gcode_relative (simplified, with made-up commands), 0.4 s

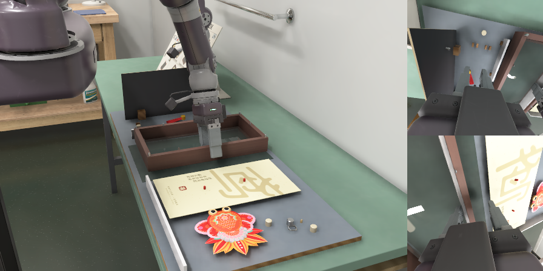R 414 19 47, 0 -34 -94, 1 -94 34, 60. L 476 300 108, 0 0 -100, 0 -100 0, 26. Base. Camera 100 -819 524, 30 85 -44, 94 -33 0

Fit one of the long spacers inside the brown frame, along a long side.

T1 G91 G1 X0.0 Y-25.7 Z0.3 A0.0 B0.0 C0.0 S60.1
